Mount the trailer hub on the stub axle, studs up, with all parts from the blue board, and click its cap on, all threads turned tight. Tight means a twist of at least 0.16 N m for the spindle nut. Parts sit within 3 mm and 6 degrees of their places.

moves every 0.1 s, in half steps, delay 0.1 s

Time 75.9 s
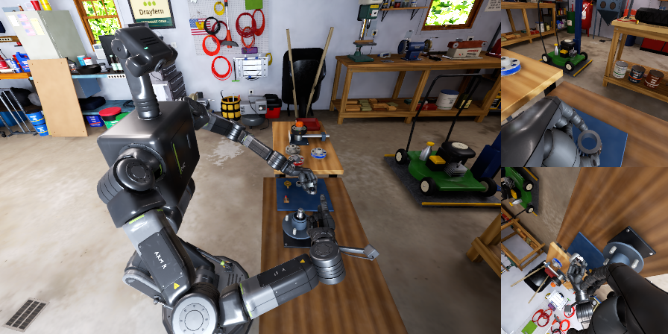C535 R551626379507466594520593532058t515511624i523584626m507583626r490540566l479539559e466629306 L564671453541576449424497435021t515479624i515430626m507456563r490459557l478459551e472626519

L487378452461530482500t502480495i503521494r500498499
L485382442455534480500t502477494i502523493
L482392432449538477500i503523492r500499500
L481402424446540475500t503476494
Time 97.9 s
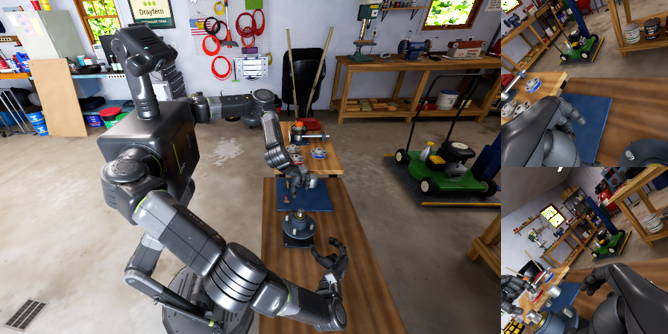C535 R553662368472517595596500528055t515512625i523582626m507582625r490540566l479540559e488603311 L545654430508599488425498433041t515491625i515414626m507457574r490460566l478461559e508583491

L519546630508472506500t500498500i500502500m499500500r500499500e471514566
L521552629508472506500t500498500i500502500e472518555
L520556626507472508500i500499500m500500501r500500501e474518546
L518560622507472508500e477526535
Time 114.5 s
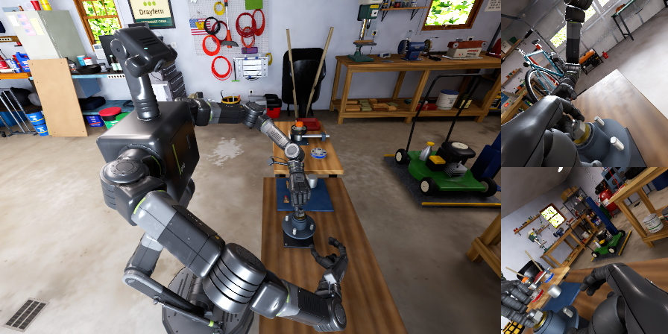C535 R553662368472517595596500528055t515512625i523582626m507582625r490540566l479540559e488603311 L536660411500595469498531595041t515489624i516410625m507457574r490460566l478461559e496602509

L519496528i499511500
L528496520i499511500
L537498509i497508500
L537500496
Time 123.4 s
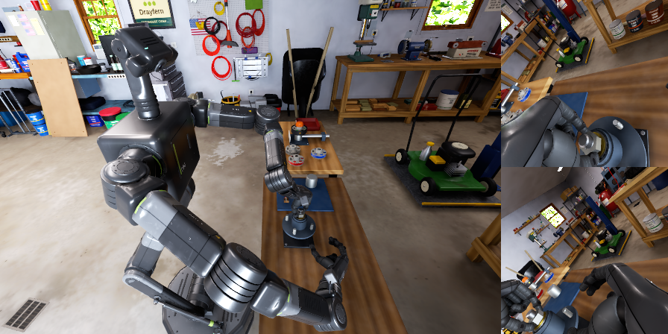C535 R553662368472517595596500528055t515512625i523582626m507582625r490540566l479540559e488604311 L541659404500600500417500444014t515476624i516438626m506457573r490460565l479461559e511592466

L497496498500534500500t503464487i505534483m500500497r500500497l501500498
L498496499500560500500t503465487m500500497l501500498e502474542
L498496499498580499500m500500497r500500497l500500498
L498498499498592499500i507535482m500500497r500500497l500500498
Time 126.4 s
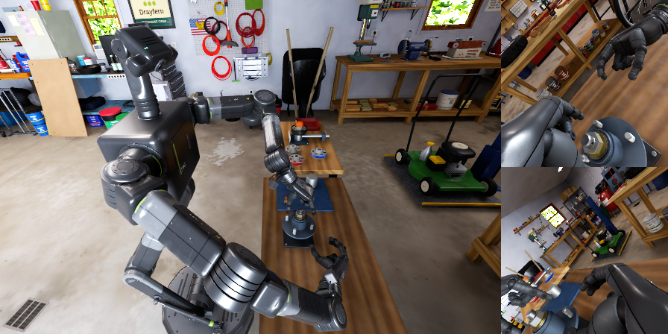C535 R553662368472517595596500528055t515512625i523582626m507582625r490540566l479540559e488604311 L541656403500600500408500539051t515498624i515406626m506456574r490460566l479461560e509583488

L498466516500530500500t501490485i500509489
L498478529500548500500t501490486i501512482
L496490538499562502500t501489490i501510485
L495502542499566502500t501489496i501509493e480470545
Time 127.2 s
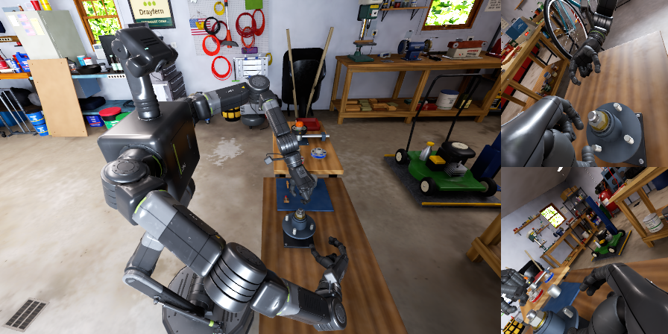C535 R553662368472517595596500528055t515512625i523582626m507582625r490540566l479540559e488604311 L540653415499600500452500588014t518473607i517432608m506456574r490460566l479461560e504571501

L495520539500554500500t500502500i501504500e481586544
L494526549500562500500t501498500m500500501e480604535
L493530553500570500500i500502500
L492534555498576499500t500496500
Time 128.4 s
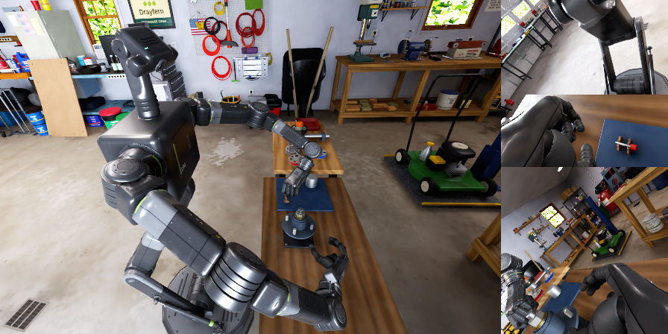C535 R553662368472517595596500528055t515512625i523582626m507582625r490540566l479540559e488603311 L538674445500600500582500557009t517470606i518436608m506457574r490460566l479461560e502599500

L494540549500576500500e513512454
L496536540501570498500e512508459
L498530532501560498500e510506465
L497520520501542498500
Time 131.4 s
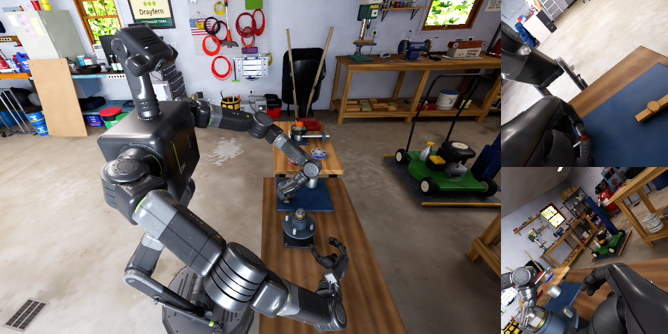C535 R553662368472517595596500528055t515512625i523582626m507582625r490540566l479540559e488603311 L534691456499600500600501493000t517465607i519444608m506457574r490460566l479461560e504606488

Lt501499498i501502498m500500499r500500498l500500499
L497500500t501497498i501503498m500500497r500500497l500500497
hold
Lt500496499i500503499m500500497r500500497l501500497
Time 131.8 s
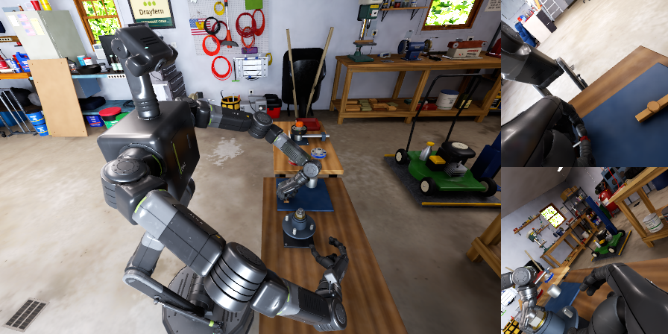C535 R553662368472517595596500528055t515512625i523582626m507582625r490540566l479540559e488603311 L534691456499600500600501493000t518465606i519445607m506457572r490460564l479461558e504606488

L499496502m500500497r500500497
L499492502i500503499m500500497r500500497l500499498
L497484500501498498500m500500497r500500497l500500498
L497466495501492498500m500500497l500499498
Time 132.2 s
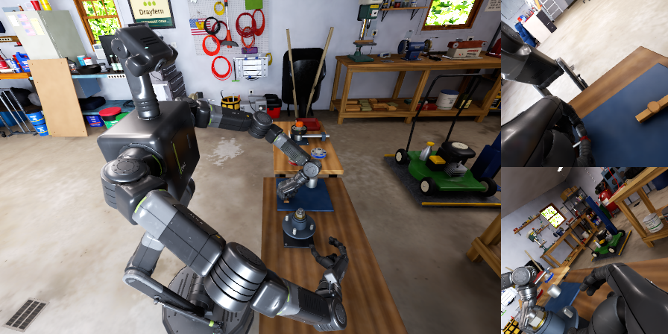C535 R553662368472517595596500528055t515512625i523582626m507582625r490540566l479540559e488603311 L534690456500600500600500493000t518464606i519445608m506457568r491460561l479460555e504606488

L497444488500482500500e503470522
L497422472500466500500i501504498m500499498r499499498l500499499e503458528
L491412457500450500500
L488412437500434500500
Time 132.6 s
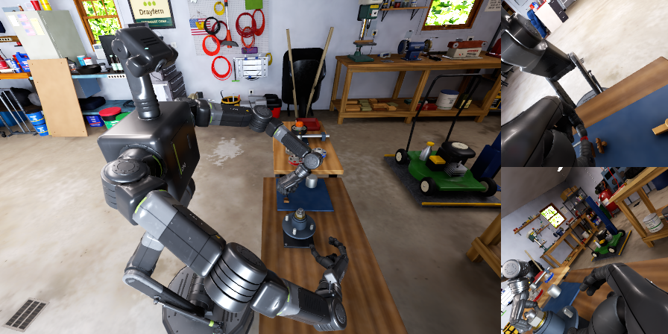C535 R553662368472517595596500528055t515512625i523582626m507582625r490540566l479540559e488604311 L534679452500600501600500510000t518465606i519446608m506456565r490459558l479459553e505601493

L486424425499426502500
L487438413499420502500t500496498r500498499l500500499e492480527
L485450409500420500500e493482522
L485460406500418500500e492486519
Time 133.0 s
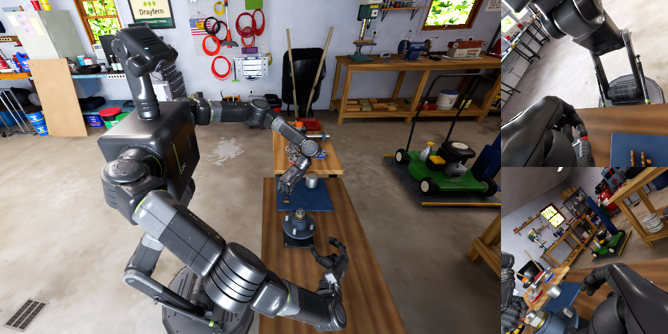C535 R553662368472517594596500528055t515512625i523582626m507582625r490540566l479540559e488604311 L532665437500600501582500557000t517464606i519446608m506456565r490458557l478459552e503595499

L484468408498418499500e495486516
L485476409498418499500e499480512
L485482409498420499500
L487488413498422499500
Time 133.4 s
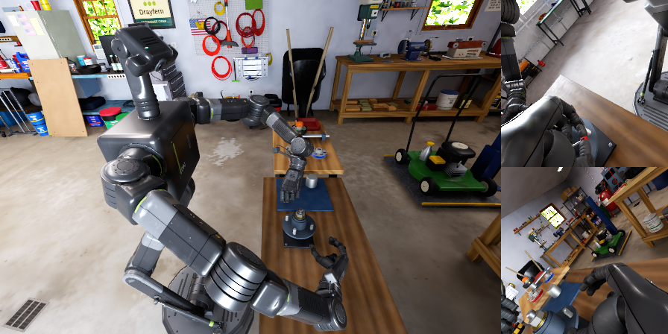C535 R553662368472517595596500528055t515512625i523582626m507582625r490540566l479540559e488604311 L529659419500600501539499592000t517464606i519446608m506456565r490457557l478459552e503592502

L486492418498424499500e518452471
L488500432498432499500e522436459
L491504444498442499500e520446455
L491508460500454500500e514480463
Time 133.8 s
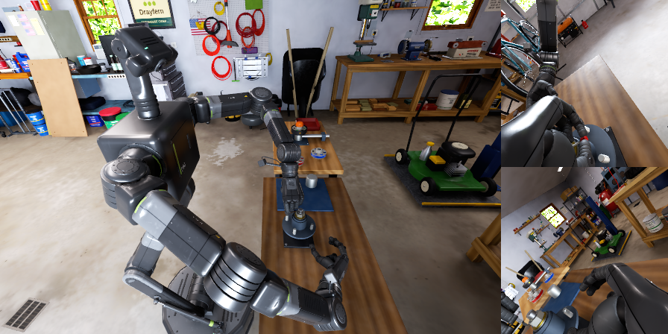C535 R553662368472517595596500528055t515512625i523582626m507582625r490540566l479540559e488603311 L527658403500600501491499600000t517464606i519446608m506456565r490457557l478459552e506582498

L493504474498466499500e507496478
L494504488498478499500e504500488
Le502498494
hold
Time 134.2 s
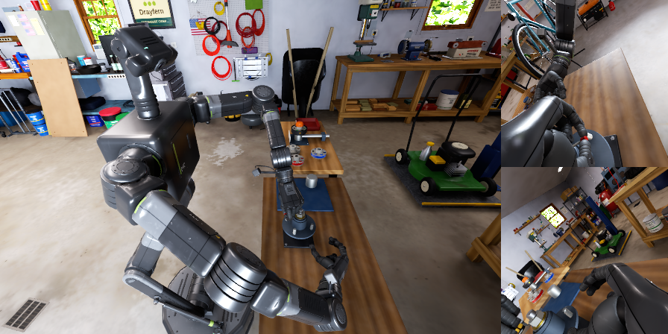C535 R553662368472517595596500528055t515512625i523582626m507582625r490540566l479540559e488603311 L526659398500600500470500596000t517464606i519446608m506456565r490457557l478459552e508579492

L499498502
hold
hold
hold
L500498503500498500500
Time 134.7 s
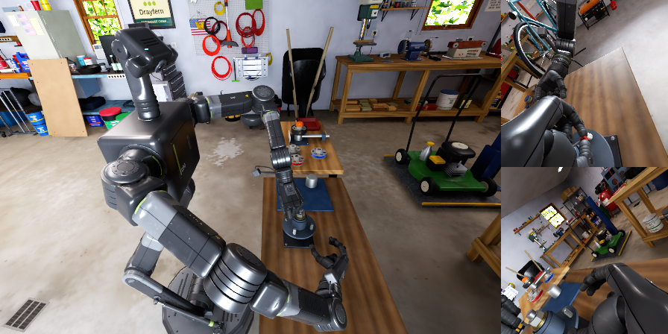C535 R553662368472517595596500528055t515512625i523582626m507582625r490540566l479540559e488604311 L527659398500600500470500595000t517464606i519446608m506456565r490457557l478459552e508579492

L505498504499496502500
L511496506499492502500
L515496507499492502500
L515496507502494501500
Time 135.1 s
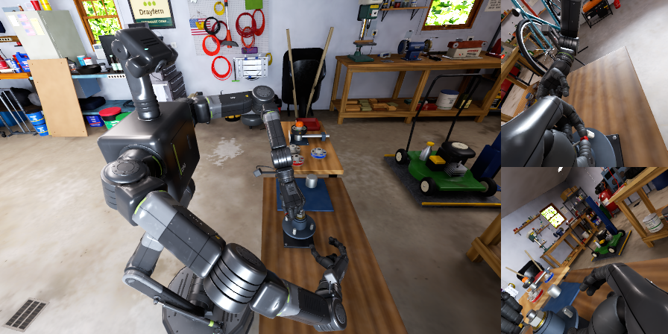C535 R553662368472517595596500528055t515512625i523582626m507582625r490540566l479540559e488604311 L528659399499600500467500594000t517464606i519446608m506456565r490457557l478459552e508580492

L513498506500496500500
L512498504500498500500
L509498505
L508496503
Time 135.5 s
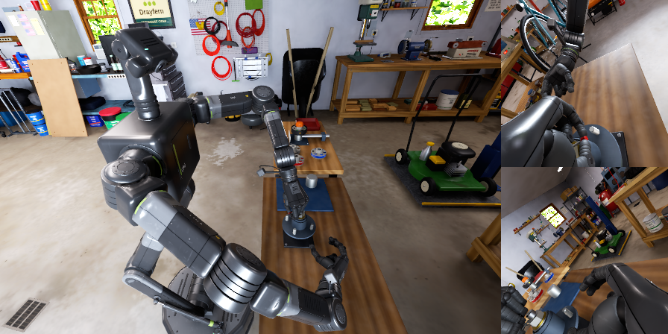C535 R553662368472517595596500528055t515512625i523582626m507582625r490540566l479540559e488604311 L531659400498600500464500593000t517464606i519446608m506456565r490457557l478459552e508580493

L505496504
L503498502
hold
hold
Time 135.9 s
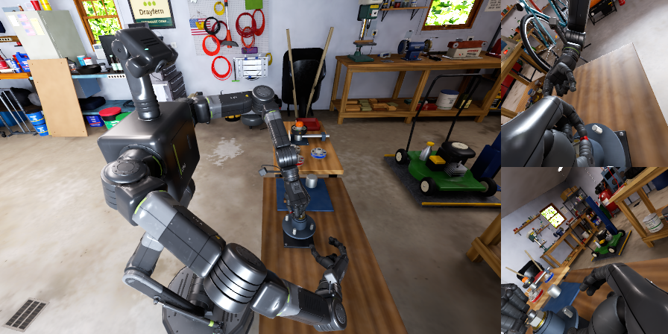C535 R553662368472517595596500528055t515512625i523582626m507582625r490540566l479540559e488604311 L533659400498600500464500593000t517464606i519446608m506456565r490457557l478459552e508579493

hold
L500498503
L505498504t501496498
L509498505
L511498506
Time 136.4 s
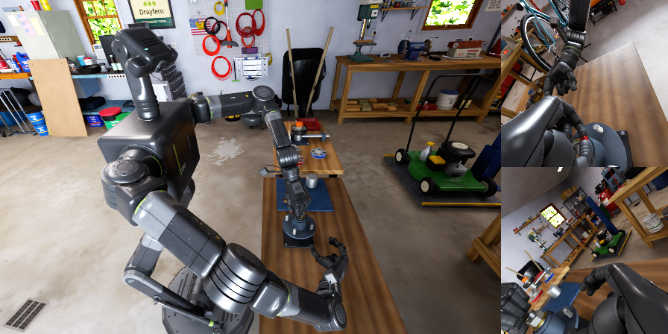C535 R553662368472517595596500528055t515512625i523582626m507582625r490540566l479540559e488604311 L533659400498600500465500594000t517464606i519446608m506456565r490457557l478459552e508580493

L512498507
L515498507
L513498506
L511498506
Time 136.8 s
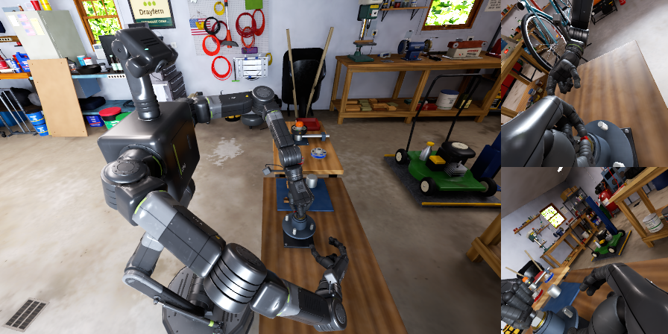C535 R553662368472517595596500528055t515512625i523582626m507582625r490540566l479540559e488604311 L536659401498600500465500593000t517464606i519446608m506456565r490457557l478459552e508580493

L509498505
L506498505
hold
hold
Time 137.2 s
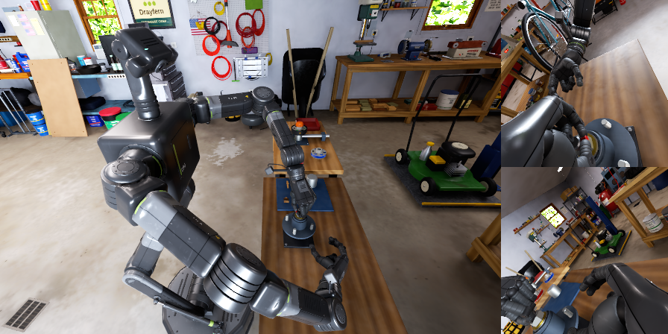C535 R553662368472517595596500528055t515512625i523582626m507582625r490540566l479540559e488604311 L538659402498600500465500594000t518464606i519446608m506456565r490457557l478459552e508581493

Lt501497499i500503499
Lt500499500i500501500
Lt500501500i500499500
L500498503i500499500
Lt500502500i500498500
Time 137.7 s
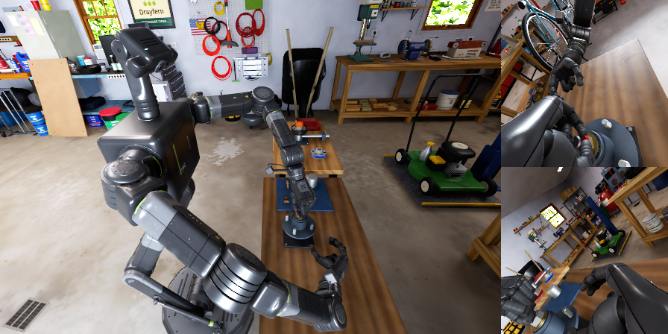C535 R553662368472517595596500528055t515512625i523582626m507582625r490540566l479540559e488604311 L538659402498600500465500594000t518465606i519445608m506456565r490457557l478459552e508581493

Lt500503500i500497500
Lt499506500i499492499m500500502r500501501l500500501
Lt499509501i499489499m500501505r500502503l500500503
Lt499505501m500500506r500501503l500501503
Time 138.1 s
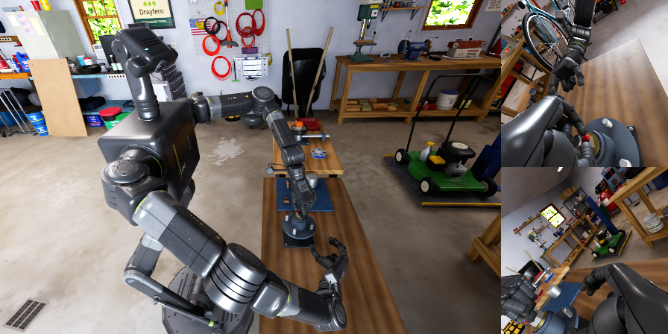C535 R553662368472517595596500528055t515512625i523582626m507582625r490540566l479540559e488604311 L539659402498600500464500593006t518469606i519441608m506456565r490458557l478459552e508581493

Lt500501500m500500506r500503504l501502504
Lt500499499m500500504r500501505l501502503
Lm500500503l501501503
L499496502i499500501r500499503
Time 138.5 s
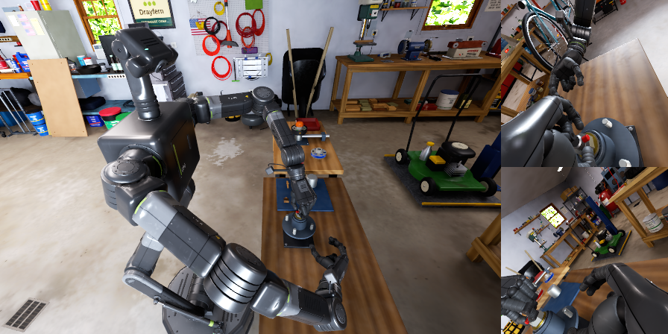C535 R553662368472517595596500528055t515512625i523582626m507582625r490540566l479540559e488604311 L538659402498600500464500593014t517474607i518432607m506456573r490461562l478461557e508581493

L499492502l500500502
L499486502
L498476503497498500500r500500501
L500464510496494502500
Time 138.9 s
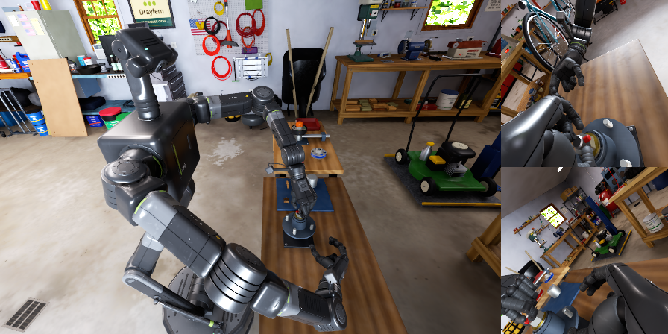C535 R553662368472517595596500528055t515512625i523582626m507582625r490540566l479540559e488604311 L539658402498600500465500593014t517473606i517432608m506456574r490460565l478462559e508580493

L508458529492484504500e488476531
L517462552487472507500
L531476586481456511500
L537494614476446514500
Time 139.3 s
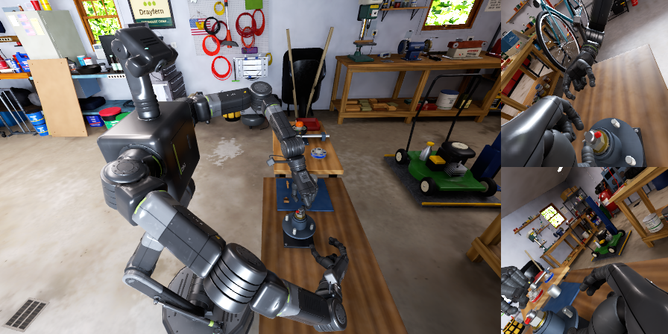C535 R553662368472517595596500528055t515512625i523582626m507582625r490540566l479540559e488603311 L540651406496600494455504589014t517473606i517432608m506456574r490460566l478461559e505576499

L544508629473442515500e439524597
L546520636473442515500e434528590
L549526635473442515500e439524574
L546536636473444515500e439532564
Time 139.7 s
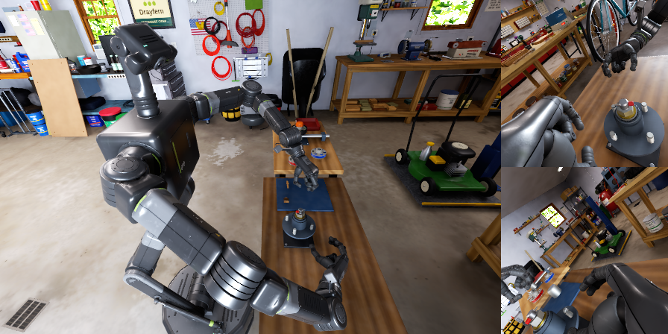C535 R553661368472517595596500528055t515512625i523582626m507582625r490540566l479540559e488603312 L549651430493596475424511564014t517473606i517432608m506456574r490460566l478461559e493580518

L545532633474444513500e447526550
L545534633474444513500
L544542632473442515500
L544542629473442515500
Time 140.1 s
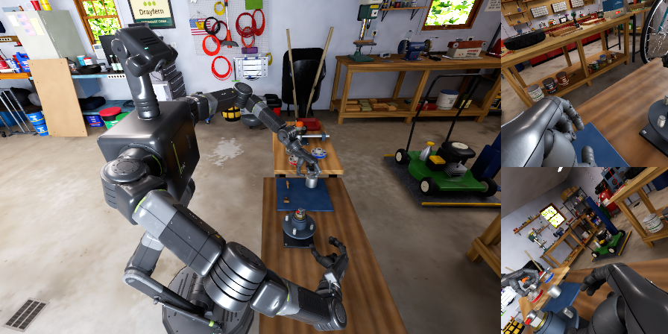C535 R553662369472517595596500528055t515512625i523582626m507582625r490540566l479540559e488604311 L558659456497589455405511529014t517473606i517432608m506456574r490460566l478461559e482586529

L537540614476446514500
L531538596480450512500
L522528563484462508500
L511518537491476505500
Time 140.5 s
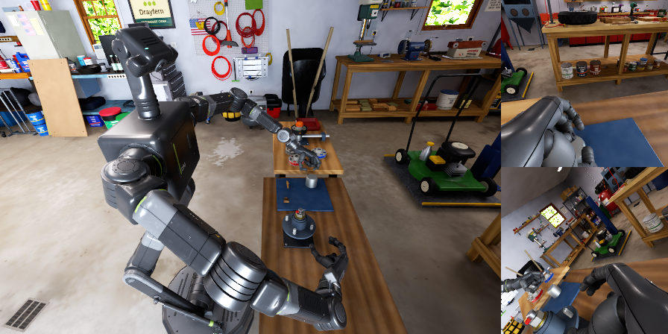C535 R553662369472517594596500528055t515512625i523582626m507582625r490540566l479540559e488604311 L567667478508580441401503490014t517473606i517432608m506456574r490460566l478461559e476592533

L505506517496488502500
L501500506
hold
hold
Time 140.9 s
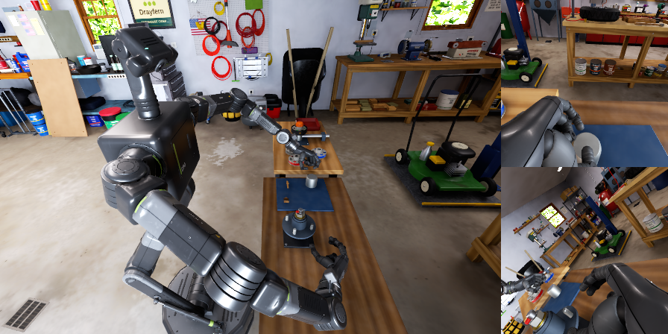C535 R553662369472517594596500528055t515512625i523582626m507582625r490540566l479540559e488604311 L569669484514578439402500478014t517473606i517432608m506456574r490460566l478461559e476592533

hold
hold
L498496496
L498496493
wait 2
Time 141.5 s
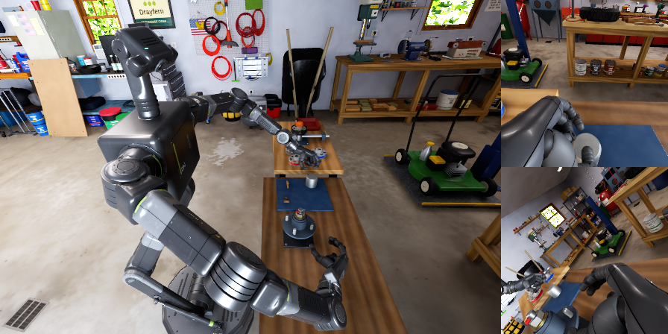C535 R553662369472517594596500528055t515512625i523582626m507582625r490540566l479540559e488604311 L569669483514578439402500479014t517473606i517432608m506456574r490460566l478461559e476592533

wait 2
Lt500502504i500497505m500500504
Lt501511513i500486514m499497520
Lt501523517i502473516m498476541
Lt499529512i505471509m500453542
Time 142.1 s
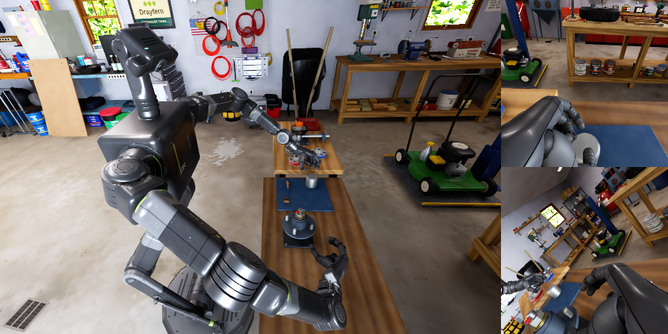C535 R553662369472517594596500528055t515512625i523582626m507582625r490540566l479540559e488604311 L569669483513578439402500479021t518477612i517426616m506457582r490460566l478461559e477591533

Lt498525504i506480501m501450527
Lt498515500i505491499m502462509
Lt498507499m501480501
Lt499503499i501499500
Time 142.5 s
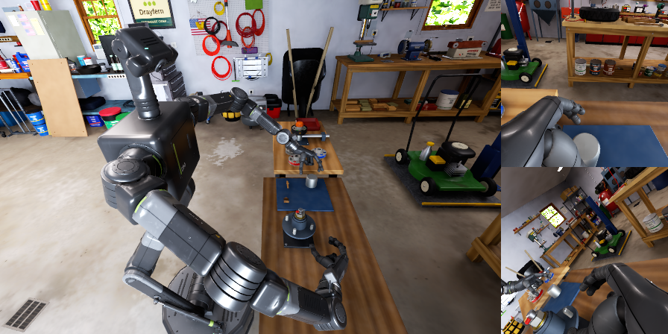C535 R553662369472517594596500528055t515512625i523582626m507582625r490540566l479540559e488604311 L569669483513578439402500479095t516509624i523395624m506402626r490460566l478461559e477591533

Rt500502500i501498500m500498500 L498498499t499497501i500505501m500502500
Rt500505500i501495500m500495500 L500502500t500491501i500511501m500510500
Ri500495500 L503508500t500492501i500512501m500512500
Rt500504500i500495500m500495500 L507518501t500495500i500504500m500504500
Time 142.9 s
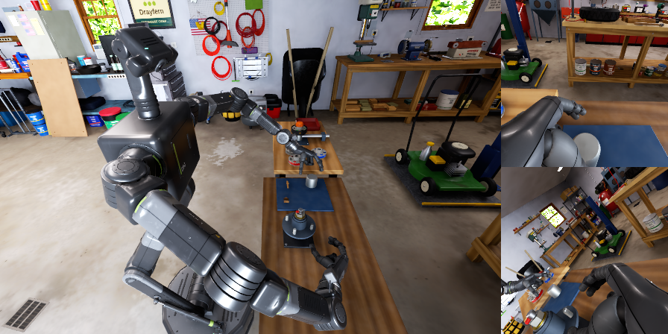C535 R553662369472517594596500528051t515514625i524580626m507580625r490540566l479540559e488604311 L569670483513578439402500479092t515508624i524401626m506399626r490460566l478461559e477592533

Rt500504500i500494500m500495500 L509528502t500496500i500502500m500504500
Rt500504500i500494500m500495500 L506536502t500498500i500500499m500501500
Rt500504500i500494500m500495500 L503536502t500488501i500506500m500507499r500500498l501499499
Rt500505500i500494500m500495500 L500532500t500498500i500501500m500501500r499500500l501499500
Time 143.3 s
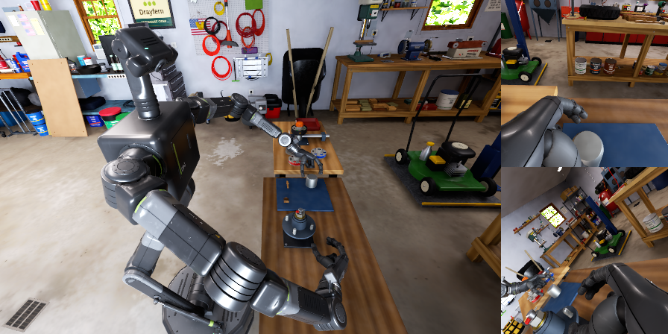C535 R553662369472517594596500528039t515519625i524572626m507573625r490540566l479540559e488604311 L571675484513578439402500479079t515501624i524407625m506406626r490460566l478461559e476599531

Rt500505500i500494500m500495500 L500526500r500500501
Rt500505500i500494500m500495500 L498520499i500498500r500500501l500500501
Rt500505500i500494500m500495500 L498512499500500500500
Rt500506500i500494500m500495500 L497504500
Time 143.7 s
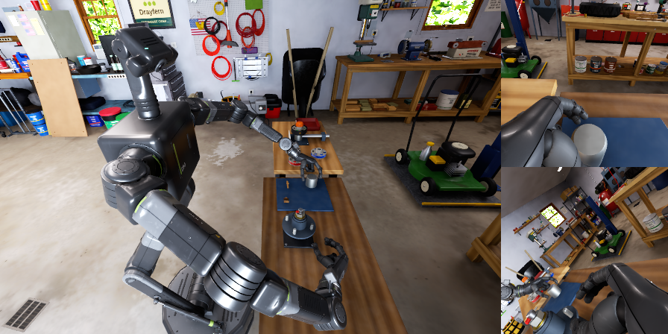C535 R553662369472517594596500528026t515525625i524565626m507567625r490540566l479540559e488604311 L571681484513578439402500479075t515498625i524408625m506408625r490460566l479461560e476606529

Rt500506500i500493500m500495500
Rt500506500i500493500m500495500
Rt500506500i500493500m500495500 L498498499
Rt500506500i500494500m500495500
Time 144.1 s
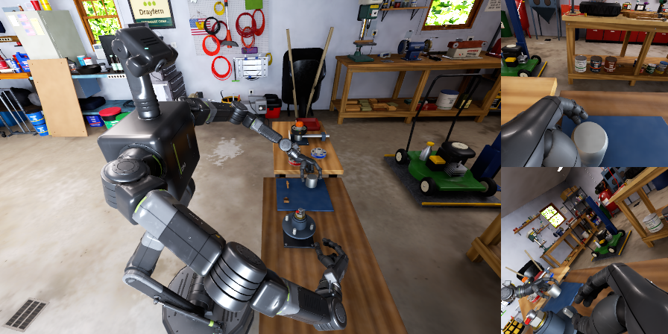C535 R553662369472517594596500528012t515532625i524556626m507561625r490540566l479540559e488604311 L571682484513578439402500479076t515499625i524408626m506408626r490460566l479461560e475607529

Rt500506500m500495500
Rt500506500m500494500
Rt500506500m500494500
R497498500t500510497i498495498m499495498
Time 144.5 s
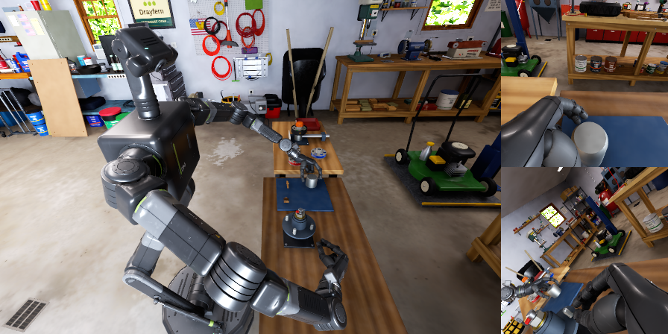C535 R553662369472517594596500528000t515539625i524551626m507554626r490540566l479540559e488604311 L571682484513578439402500479076t515499624i524408626m506408626r490460566l479461560e476607529

Rt502519492i497491496m499492495r500501498l500500498
Rt502520491i497490496m499492495r500500497
Rm499492496r500500497l501500497
Rt501509496i499494497m499496498r500500497
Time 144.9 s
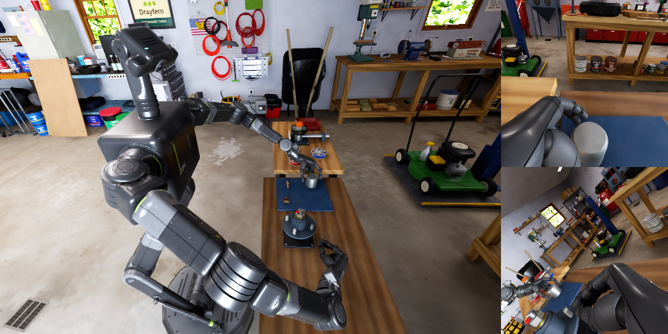C535 R553662369472517594596500528000t515544624i524550625m506550624r490540564l479540558e488604311 L571682484513578439402500479076t515499624i524408626m506408625r490460566l479461560e476607529

Rt500501499i500499499m500501500r500500497l501501498
Rt500501499r500500497l500500498
Rr500501498l500500498 Lt500495500i500504500m500505500
Rm500499500l500500499
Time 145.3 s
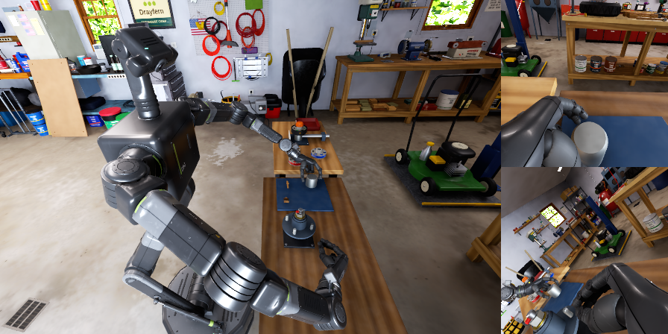C535 R553662369472517594596500528000t515543624i524551625m506552625r490540560l479540555e488604311 L571682484513578439402500479076t515499625i524408626m506408626r490460566l479461560e476607529

Li500504500m500505500
Lt500496500i500505500m500505500
Rr499501501l500500501 Lt500496500m500505500
Lt500496500i500505500m500505500
